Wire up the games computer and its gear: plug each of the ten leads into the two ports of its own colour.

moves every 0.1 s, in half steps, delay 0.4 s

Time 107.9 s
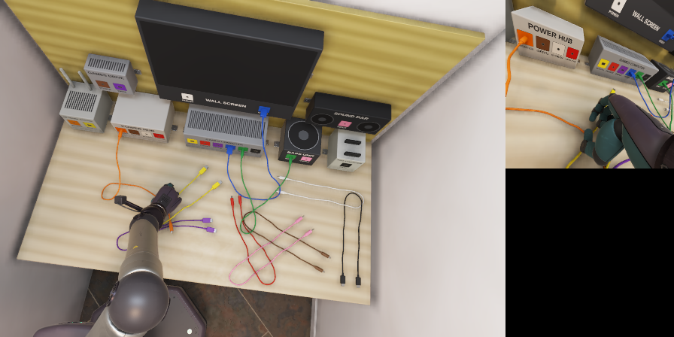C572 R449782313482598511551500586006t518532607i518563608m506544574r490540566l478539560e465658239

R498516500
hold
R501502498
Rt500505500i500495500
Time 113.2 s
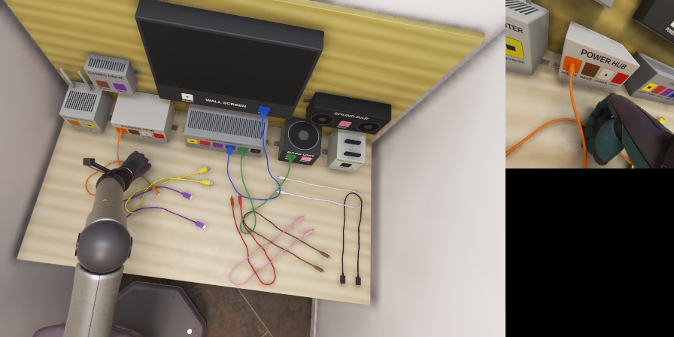C572 R421789343482598511550500586000t518536606i519550607m506545562r490543556l478542551e443669262

R524400464500510500500
R519394459500512500500
R506396454500516500500t501511495
R484400448498522500500t501510495
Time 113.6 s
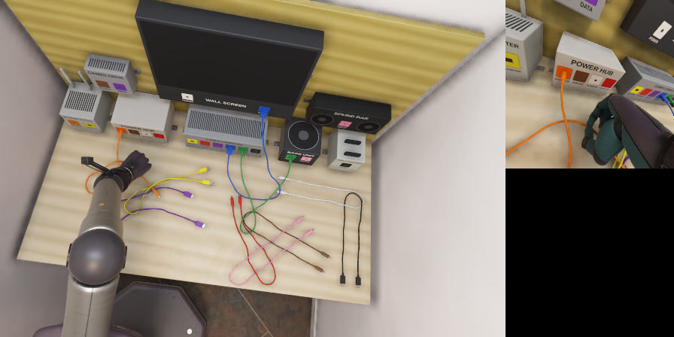C572 R424779340483598511553500585000t518536606i519550607m506545562r490543556l478542551e443662256

R454414445498526500500t501512494i502490493m500500501
R432430446498530500500t502513493i503488492e462464453
R418446447500530500500t502515491i503487490e460474468
R417456452500530500500t502517490i503485489
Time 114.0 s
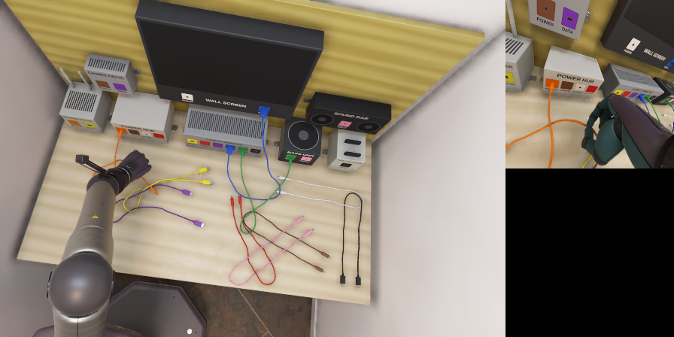C572 R427763334483598513558499581000t518536606i519550608m506545562r490543556l478542551e442651244

R429466459500524500500t502518488i504484487
R446474470500518500500t502519488i504483487
R469484483500512500500
R486490491t502518489i504484488
